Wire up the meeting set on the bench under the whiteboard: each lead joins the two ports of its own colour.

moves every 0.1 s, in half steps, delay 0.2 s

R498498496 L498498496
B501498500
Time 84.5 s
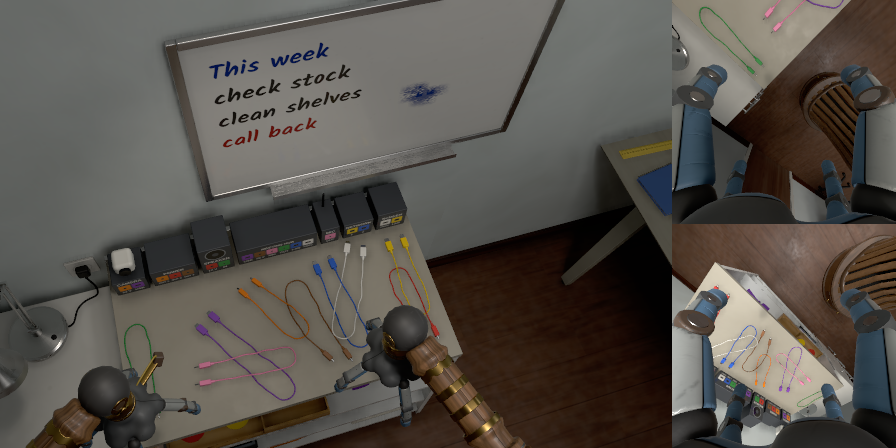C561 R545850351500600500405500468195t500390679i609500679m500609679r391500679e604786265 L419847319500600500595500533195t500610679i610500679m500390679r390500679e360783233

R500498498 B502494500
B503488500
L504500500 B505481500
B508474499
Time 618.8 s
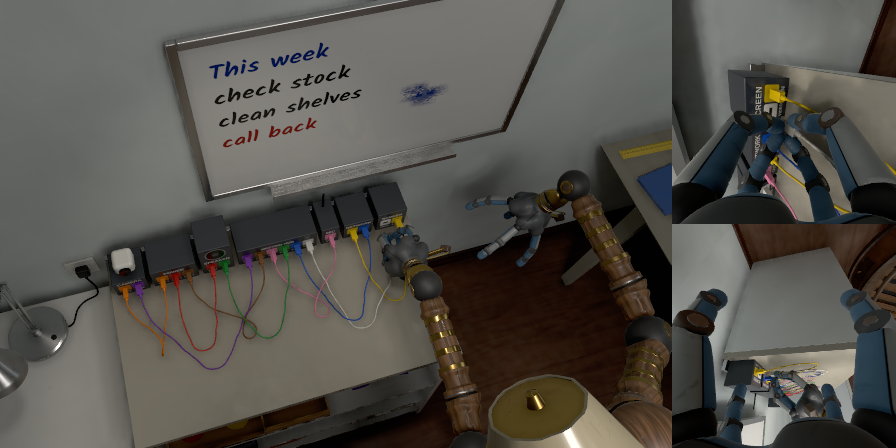C561 R634915472450587493449465422195t500390679i609500679m500609679r391500679e704867378 L561924469480561577587547485013t500521678i512500673m499488673r482495676e597887313

L495500514502492497500r507509496
L491502528505486493500e511466537
L491502530505486493500t500492496i498500499m501502499r509510496
L492500526503490495500t500490494i495500497m501505497r512509493
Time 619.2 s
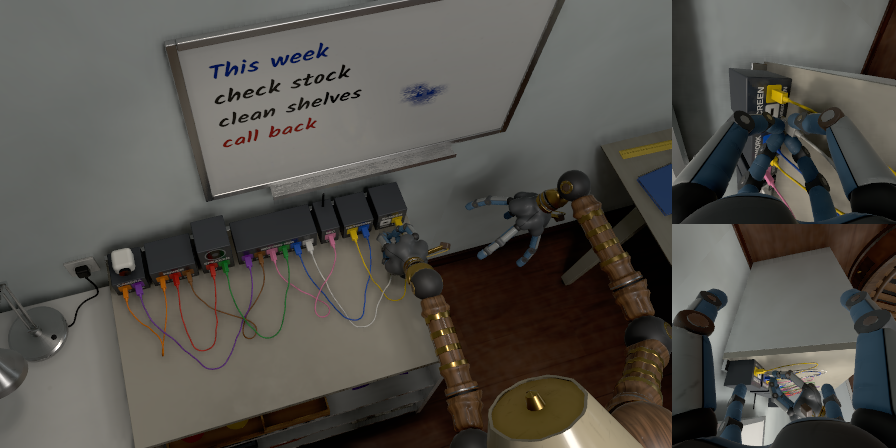C561 R634915472450587493449465422195t500390679i609500679m500609679r391500679e704867378 L560925474477560577589545492013t500521678i512500673m499488673r481495676e598884316

L493496517502494497500t500488493i492500495m501508495r515509491
L494496508t500489494i495499497m501505497r513510493
L498496503t500493497i501498501m501499501r507510497
L497498500
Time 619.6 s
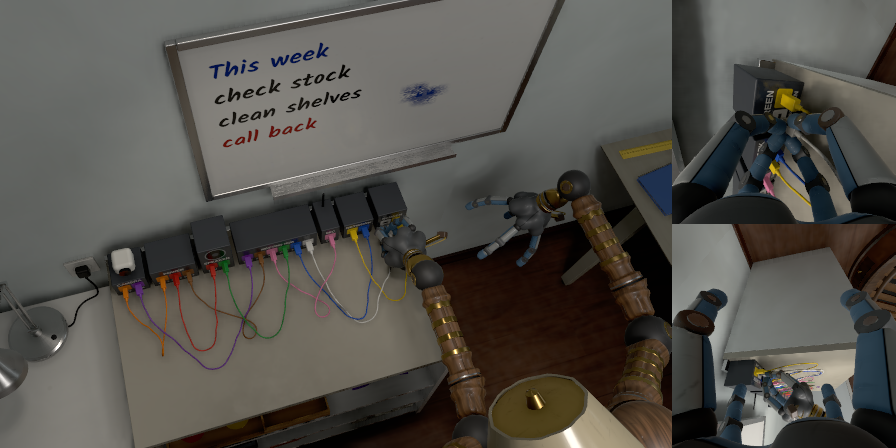C561 R634915472450587493449465422195t500390679i609500679m500609679r391500679e704867378 L558925478475559577590543496010t500520677i510502671m499491671r482494676e598880321

Lt500493496
hold
hold
L498498499504502498500t500491496i499499499m501501499r509510495
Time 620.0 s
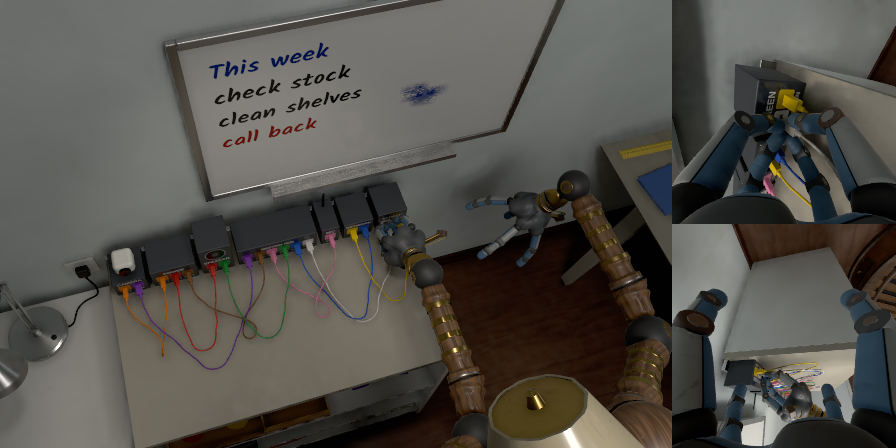C561 R634915472450587493449465422195t500390679i609500679m500609679r391500679e704867378 L558925478475559577590543496013t500521678i512501673m499489673r481495677e598880321

L497500498506506495500
L496498499505504493500
hold
L497498500
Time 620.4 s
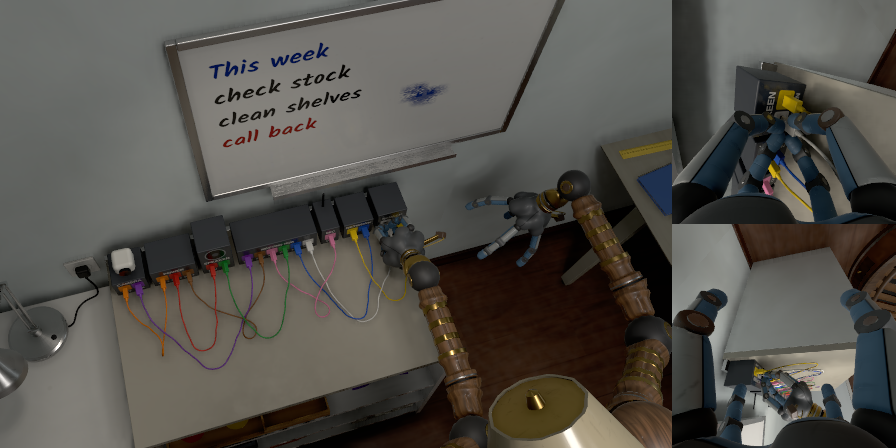C561 R634915472450587493449465422195t500390679i609500679m500609679r391500679e704867378 L558925478478558579591541495012t500521678i512501673m499489673r481495677e596882320

L496500502
hold
L497498500t500489494i496499498m501505498r513511493
Lt500487493i493499496m501508496r516511491
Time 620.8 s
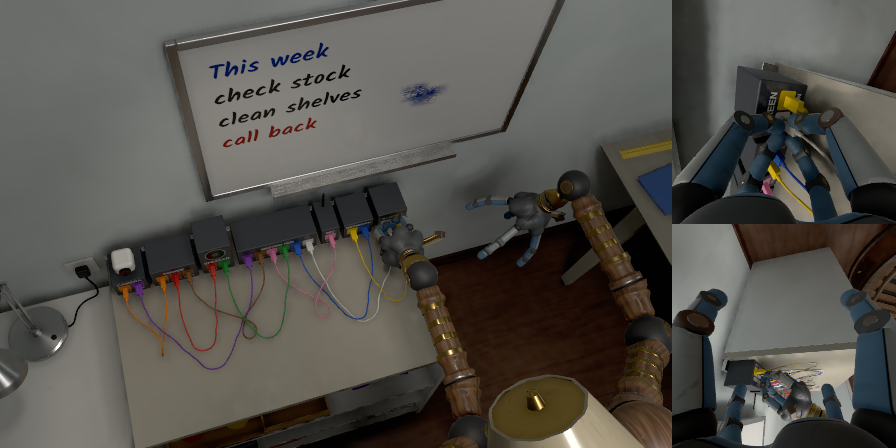C561 R634915472450587493449465422195t500390679i609500679m500609679r391500679e704867378 L558925479479558579591540495011t500521678i511501672m499490672r481495677e596882321

L497498500502500501500t500485492i490499494m501510494r519511489
Lt500484490i488499492m501511492r521511487
Lt500482489i487498491m502513491r524512485
Lt500481488i487497491m503512491r525512484
L497498500500500500500
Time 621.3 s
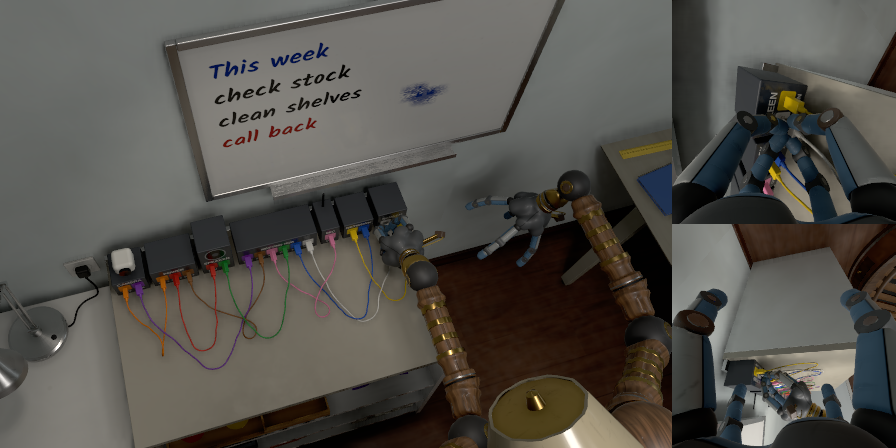C561 R634915472450587493449465422195t500390679i609500679m500609679r391500679e704867378 L558925479479558579591541495006t500519677i507504670m497494670r482494676e596882321

L496498502499502502500m503511492
L495498504
L495498504
L497498505500500500500t500483490
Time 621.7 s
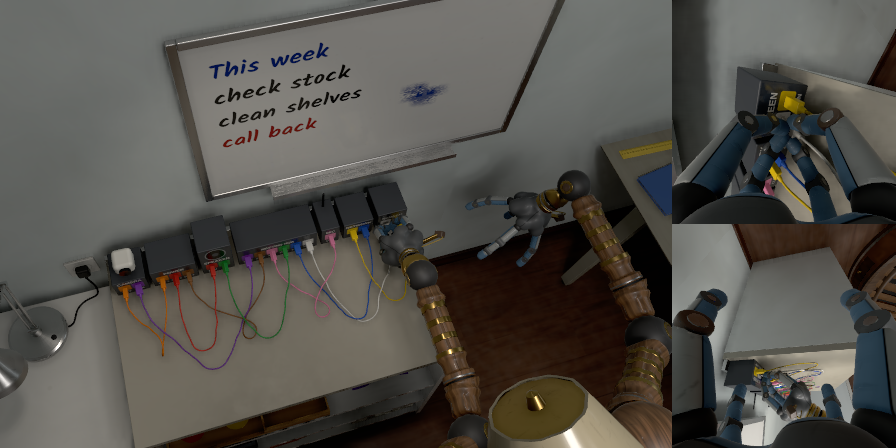C561 R634915472450587493449465422195t500390679i609500679m500609679r391500679e704867378 L558925479479558579591541494005t500519677i507505670m497494669r482494676e596882321

hold
hold
hold
hold
L497500505502500501500t500482489r525513483
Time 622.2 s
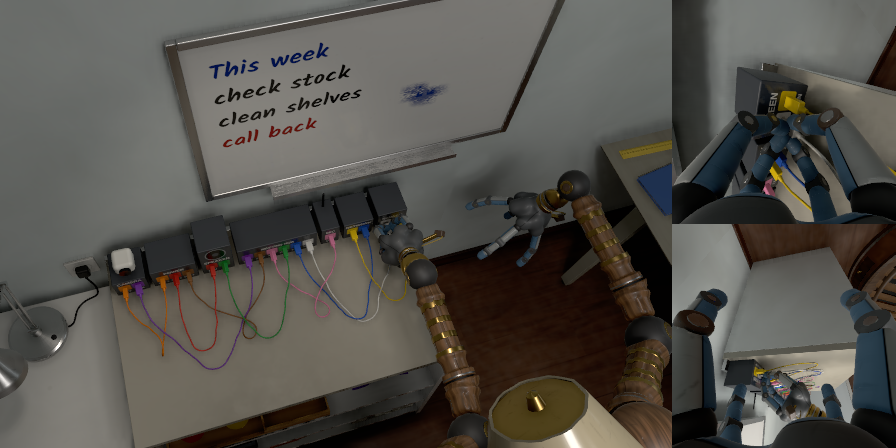C561 R634915472450587493449465422195t500390679i609500679m500609679r391500679e704867379 L558925479479558578591541494005t500519677i507505670m497495669r482494676e596881322

hold
L497502508502500501500
L497502508502500504500
L497500508
L497500508
hold
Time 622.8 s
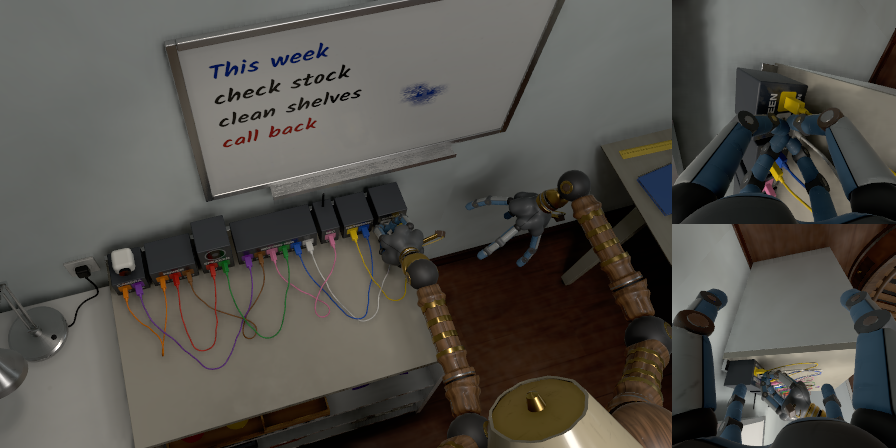C561 R634915472450587493449465422195t500390679i609500679m500609679r391500679e704867379 L558925479478558578590543494005t500519677i507505670m497495669r482494676e596881322

hold
Lt500483490r525514484
hold
hold
L495500507
L495500504
L496498502
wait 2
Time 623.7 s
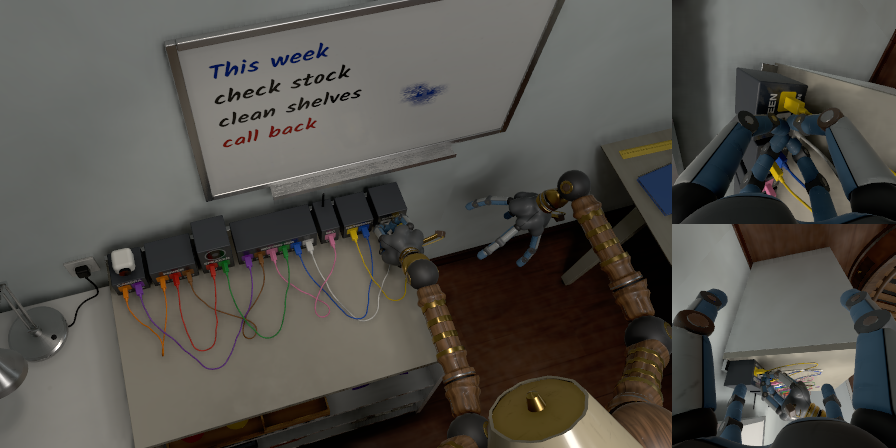C561 R634915472450587493449465422195t500390679i609500679m500609679r391500679e704867379 L558925479478558579590543494005t500519677i507505670m497495669r482494676e596882322

L497498500
hold
hold
L498498503t500487492i494495496m503505497r520515488
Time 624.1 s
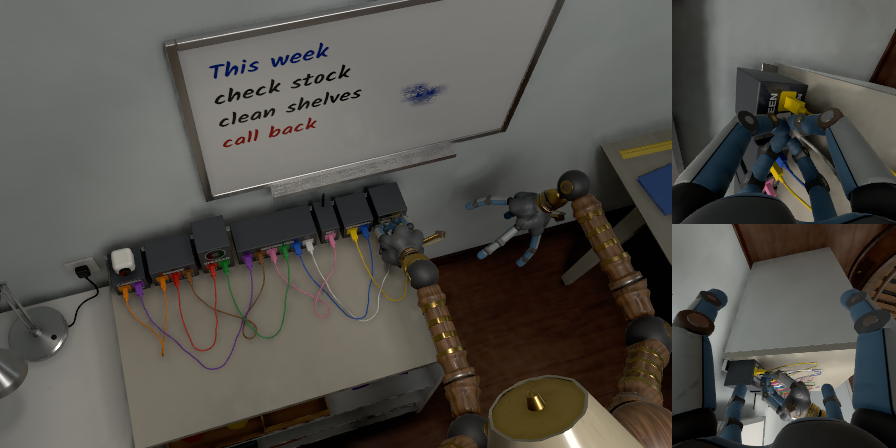C561 R634915472450587493449465422195t500390679i609500679m500609679r391500679e704867379 L558925479478558579590543494005t500519677i507505670m497495669r482494676e596882322

L498496503t500490495i498495499m503501500r515515491
Lt500492496i501495501m503498502r512513494
L498496503t500494497i503495502m503496502r510512495
L498496503t500494497i503496502m503496502r509511496
Lt500495497i503498501r508510496
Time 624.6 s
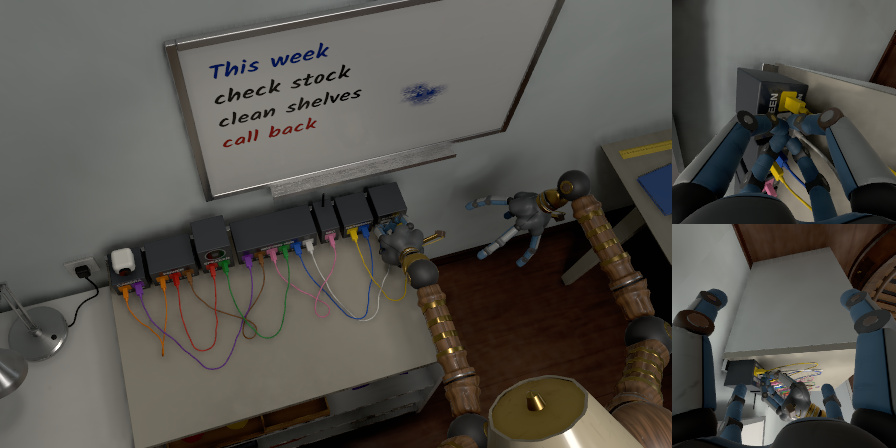C561 R634915472450587493449465422195t500390679i609500679m500609679r391500679e704867379 L558924479478558579590543494009t500520677i509503671m498492671r481495676e596882322

Lt500495498i502499501m501498501r507510497
Lt500495498i502499501m501498501r506509497
hold
Lt500495498i502499501m500498501r505508497
Lt500497498i501500500r504504498
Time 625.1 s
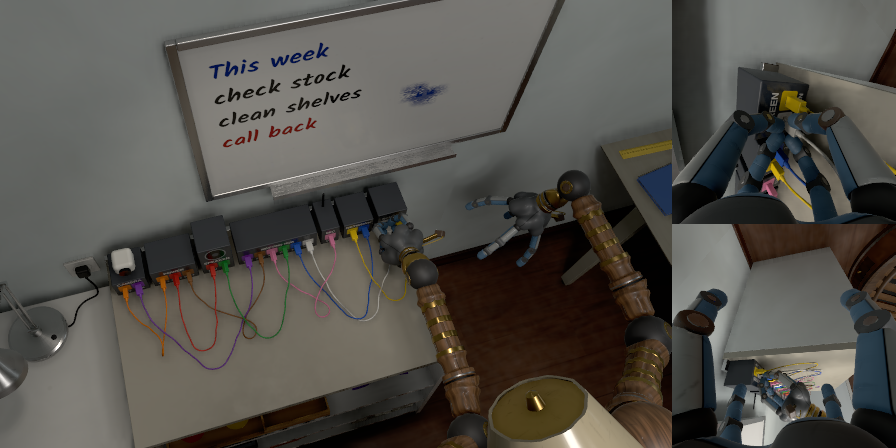C561 R634915472450587493449465422195t500390679i609500679m500609679r391500679e704867379 L558924479478558579590543494015t500521678i514500674m500487673r480496677e596882322

Lt500499500i500501500m500501500r502502500
Lt500501500m500500499r500501500
L499496502t500502500i501500500m500499499r499501500
Lt500503500m500498500r499501500
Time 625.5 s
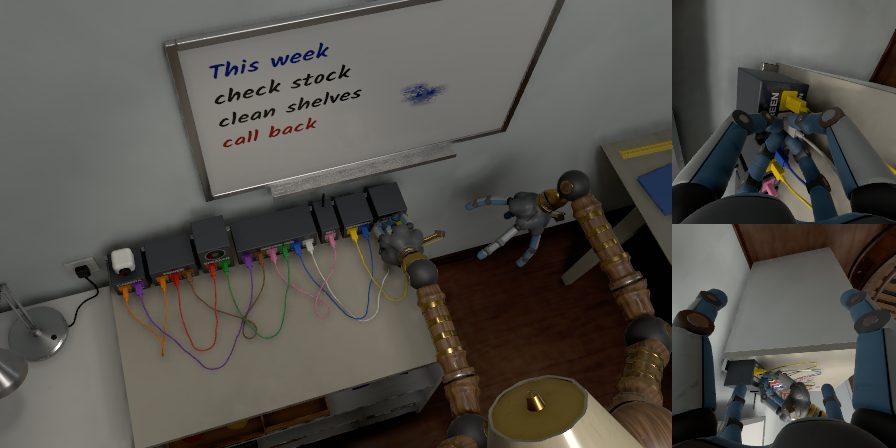C561 R634915472450587493449465422195t500390679i609500679m500609679r391500679e704867379 L557924479478558579590543494015t500521678i514501674m500487674r479495677e596882322

hold
Lt500502501i501500500
hold
Lr500502500
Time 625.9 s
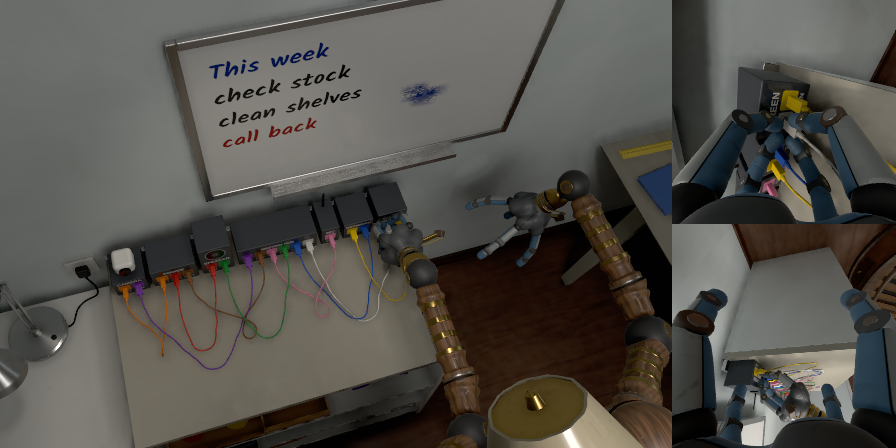C561 R634915472450587493449465422195t500390679i609500679m500609679r391500679e704867379 L557924480478558579590543494018t500523677i516500674m500485673r478495677e595882322

L500496500t500503501
Lt500503502
Lr500502499
L501496498
Lt500503501
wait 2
L501496498503500500500t500505501i503500500m500497500r498501500
L501496498504500501500t500506501r497501500
L501496496509500501500
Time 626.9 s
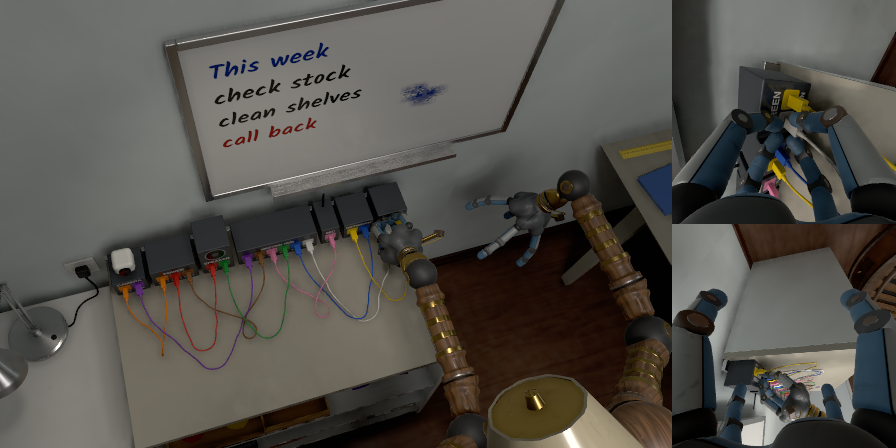C561 R634915472450587493449465422195t500390679i609500679m500609679r391500679e704867378 L557924480478557579590543494020t500524678i516500674m500485674r477496677e595882321

L501496496510500502500r499500500
L501496496510500502500t500505501r500499500
L501496496509500501500t500504501
L501498496506500502500r501499500
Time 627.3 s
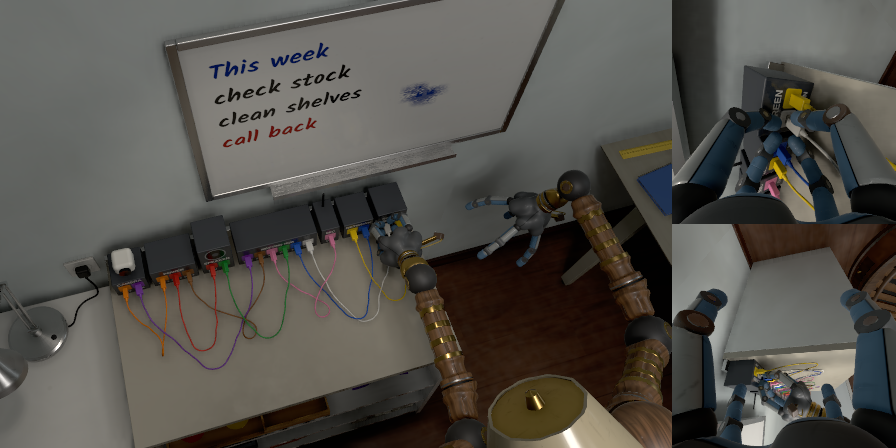C561 R634915472450587493449465422195t500390679i609500679m500609679r391500679e704867378 L556923479477551583589545497026t500528678i519500674m500482673r475496677e594885318

Lt500502502
hold
L501498498t500501502
hold
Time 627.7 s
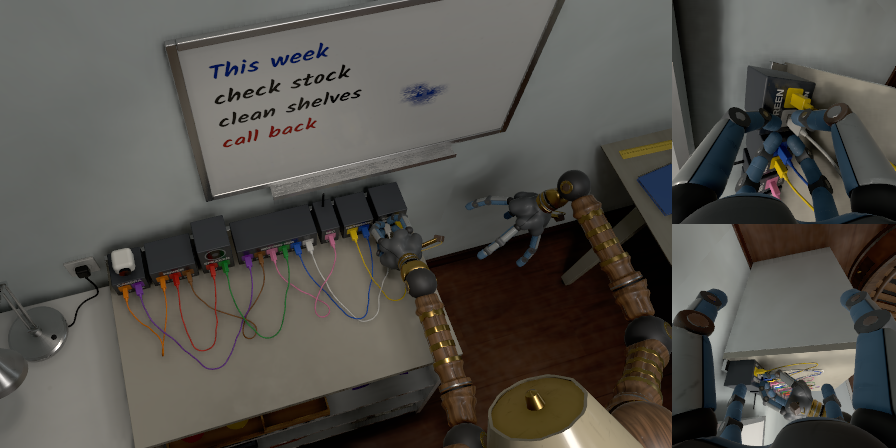C561 R634915472450587493449465422195t500390679i609500679m500609679r391500679e704867378 L557923479477549584589546498025t500527679i519500674m500482674r476496677e594886317

hold
L500496497t500503501i503500501m500496501r498501501
L501492496t500504501i507500503m500493503r496502501
L501490491t500505501i508500504m500491504r496503502
L502490487i507500504m500492504r496503502
L504492481i505500502
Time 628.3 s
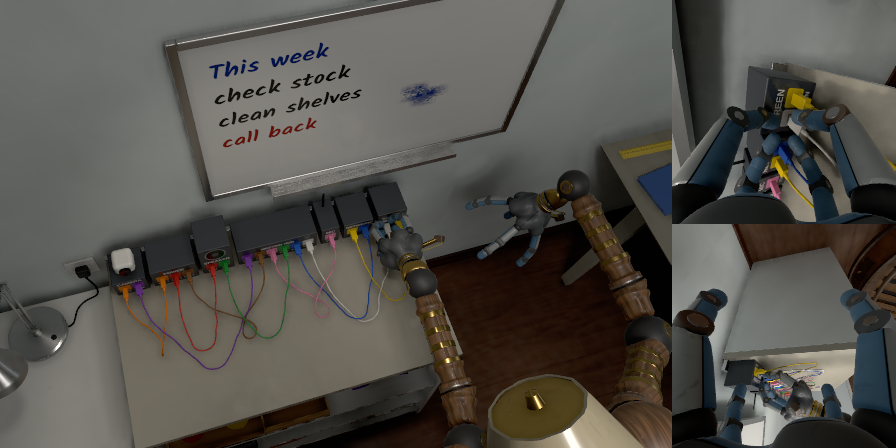C561 R634915472450587493449465422195t500390679i609500679m500609679r391500679e704867378 L557922478477549584589546498036t500530679i525500677m500475677r472498678e594887316

L505494479t500501500m500497501
L504498481t500498499m500498501
L503502485
L501502491i501500501
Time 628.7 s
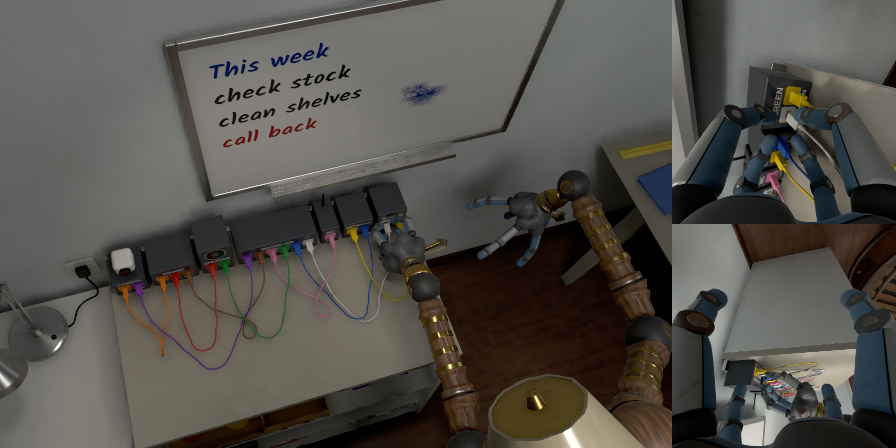C561 R634915472450586493449465422195t500390679i609500679m500609679r391500679e704867378 L558921474477549584589546498041t500531679i529500678m500471679r471500679e596888313

L501500496t500499500
Li501500500
hold
hold
L498496496500502507500t500494500i495500500m500505500r505500500
